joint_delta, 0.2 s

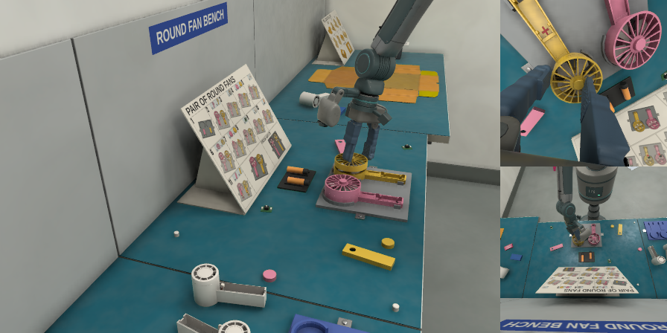R joints 12 51 102 29 24 0, 602 -72 68, 14 18 -97, 61 76 22, 52. Torso joints 256. Base. Camera 323 978 594, 43 -77 -46, -88 -47 -3

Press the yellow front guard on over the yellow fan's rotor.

R500504499503497497492 B500500500
